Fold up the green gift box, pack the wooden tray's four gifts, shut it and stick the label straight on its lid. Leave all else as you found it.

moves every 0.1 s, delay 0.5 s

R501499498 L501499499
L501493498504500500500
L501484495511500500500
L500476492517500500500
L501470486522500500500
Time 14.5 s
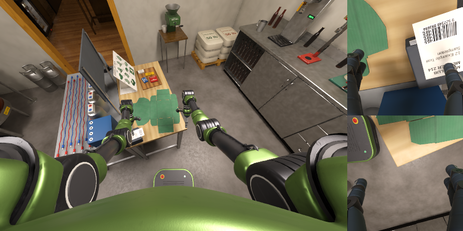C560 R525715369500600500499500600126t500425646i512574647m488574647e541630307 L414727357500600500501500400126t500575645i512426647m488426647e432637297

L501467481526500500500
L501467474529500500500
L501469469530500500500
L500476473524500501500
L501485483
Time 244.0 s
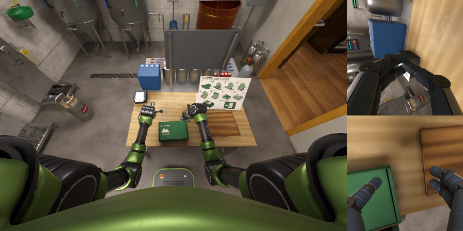C560 R531699360523594525597476500080t500451646i512548646m488548646e551652261 L461688381493547588503588453000t500504644i512494646m488496646e446652256

L550497455
L551497455t500498500m500503500
L551497455
L548498456m500503499
L535505462m500502499
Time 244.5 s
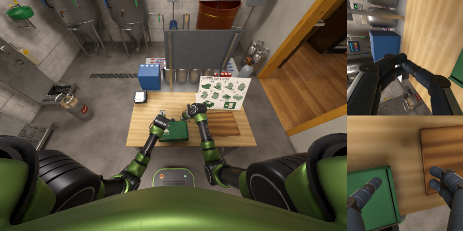C560 R531699360523594525597476500080t500451646i512548646m488548646e551652261 L480687365493547588503588453000t500504644i512494646m488496646e444653248

L519512470t500499500
L507517479500501500500t500499499
L502516485
L500511491
Lt500498500
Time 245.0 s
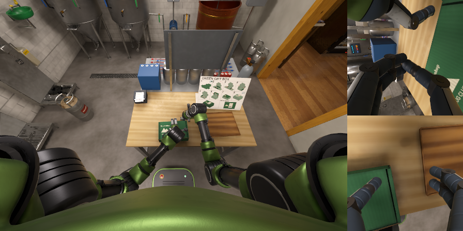C560 R531699360523594525597476500080t500451646i512548646m488548646e551652262 L502687345493547588503588453000t500504645i512494646m488496647e442653246

L500502498t500498500
hold
Lt500499499
hold
hold
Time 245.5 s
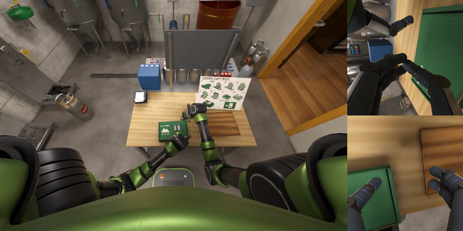C560 R531699360523594525597476500080t500451646i512548646m488548646e551652262 L504692339494547588503588453000t500504645i512494646m488496647e440653244

Lt500498499
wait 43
L482502512502500500500
L464504525504500500500t500503500i500497500m500498499
L449506536505500500500t500512501i500490501m500489500
L444507539505500500500t500516501i500486501m500484500
L443508539505499500500t500515500i500488500m500485500
L443508539506499501500t500509500m500491500
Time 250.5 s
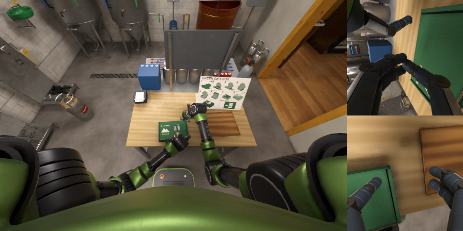C560 R531699360523594525597476500080t500451646i512548646m488548646e551652262 L504693339494547588503588453000t500504645i512494646m488496647e440653244

L443509540506499501500t500504500
L443509540506499501500i500498500
L443510540506499501500
L443511540506499500500
L443512540506500501500
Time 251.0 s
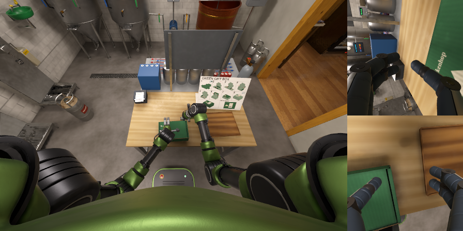C560 R531699360523594525597476500080t500451646i512548646m488548646e551652262 L484695354494542591503591459021t500520645i512482647m488482646e438652240

L443513541506500501500
L443514540506499501500
L443515540506499500500
L443515540506499500500
L443516541505499501500
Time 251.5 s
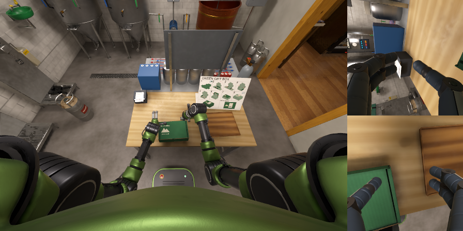C560 R531699360523594525597476500080t500451646i512548646m488548646e551652262 L458700373493533594502594467026t500522645i512479646m488479646e443653243

L443516541505499501500
L446516540505499501500
L460513534
L477510528
L490507525
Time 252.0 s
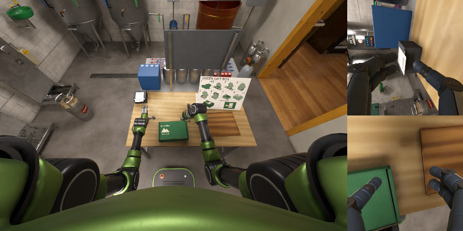C560 R531699360523594525597476500080t500451646i512548646m488548646e551652261 L438706388493526596502597474026t500522645i512479646m488479646e443653253

L497506524
L499504523
L499503521
L499501518
L499500513
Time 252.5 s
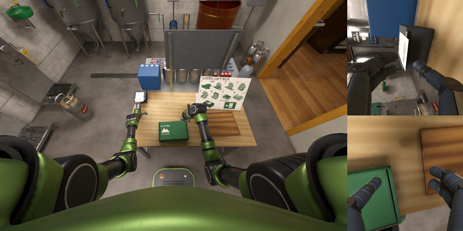C560 R531699360523594525597476500080t500451646i512548646m488548646e552652261 L421712403492520598501598480026t500522645i512479646m488479646e439649272

L500500508
L500499504
hold
hold
hold
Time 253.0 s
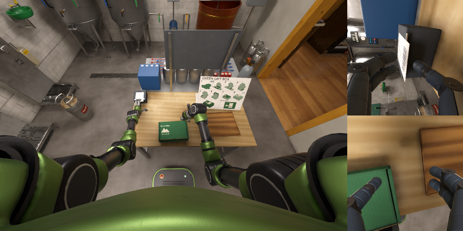C560 R531699360523594525597476500080t500451646i512548646m488548646e552652261 L420714413492521598501598479026t500522645i512479646m488479646e437644287

Lt500496500i500504500m500504500
Lt500495500
Lt500495500i500504500m500505500
Lt500495500i500504500m500505500
Lt500495500i500504500m500505500
Lt500495500i500504500m500505500
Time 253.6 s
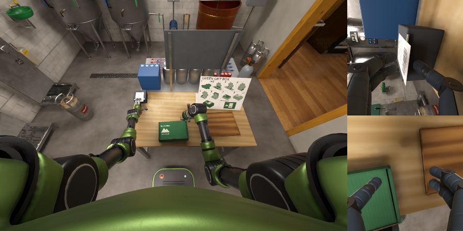C560 R531699360523594525597476500080t500451646i512548646m488548646e552652261 L420714414492521597501598479025t500521646i512480646m488480646e437643289

Lt500495500i500504500m500505500
Lt500495500i500504500m500505500
Lt500495500i500505500m500505500
Lt500495500i500505500m500505500
Li500505500m500505500
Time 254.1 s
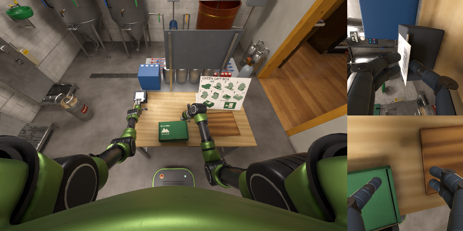C560 R531699360523594525597476500080t500451646i512548646m488548646e552652261 L419714414492521597501598479011t500514646i512485646m488486646e437643289

L500496499499500500500i500505500m500501500
L500493500497500499500t500495498i500503499m500504498
L500488501494500499500t500487493i500508496m500510495
L500484501491500499500t500480488i500513492m500516492
L500480502488500499500t500479488i500515492m500517492
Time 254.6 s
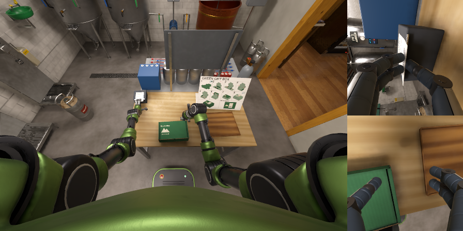C560 R531699360523594525597476500080t500451646i512548646m488548646e552652261 L420714414492521597501598479000t500508646i512491647m488492647e437643289

L500476503486500499500m500517492
L500473506485500499500t500483491i500513494m500514493
L500472508485500499500t500486493i500511495m500511495
L500470507489500499500
L500468503t500484492i500513494m500513494
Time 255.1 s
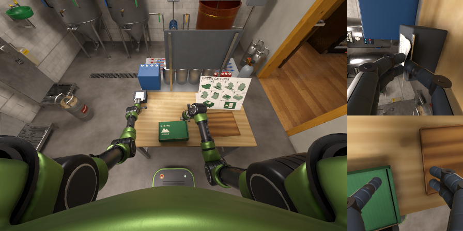C560 R531699360523594525597476500080t500451646i512548646m488548646e552652261 L419710414492530595503595470000t500505645i512493646m488494646e437643287

L500466501t500487493i500511495m500511495
L500467499
L500476499
hold
hold
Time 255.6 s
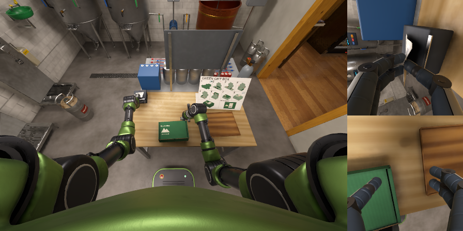C560 R531699360523594525597476500080t500451646i512548646m488548646e551652261 L419700417493546589504589454000t500505645i512493646m488494646e436641291

hold
hold
hold
L517498484
L533497470
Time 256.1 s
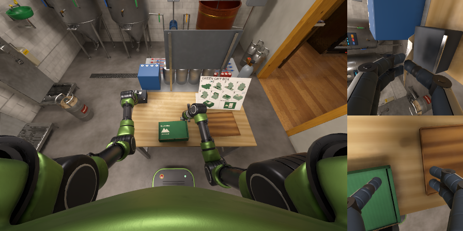C560 R531699360523594525597476500080t500451646i512548646m488548646e552652261 L419691417493547588504588453000t500505644i512493646m488494646e436641291

L547497459
L551496455t500486493i500512495
L552496455t500484492i500513494m500513494
L551497455500501500500t500482491i500515493m500515493
L551497455t500482490i500516492m500515492
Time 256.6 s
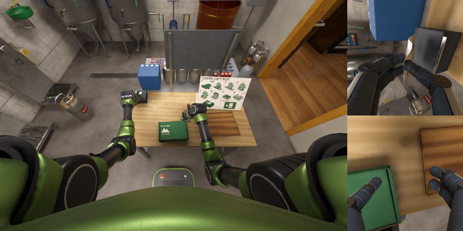C560 R531699359523594525597476500080t500451646i512548646m488548646e552652261 L422690415493547588504588453000t500505644i512493646m488494646e437642290

L550497455
L550497455
L551497455
L551497455
L551497455500501500500
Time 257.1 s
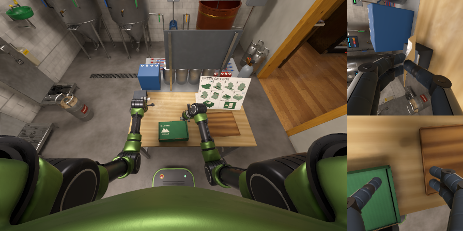C560 R531699360523594525597476500080t500451646i512548646m488548646e551652261 L444689396493547588504588453000t500505645i512493646m488494646e444650268

L551497455
L551497455
L551497455
L550497455
L550498455
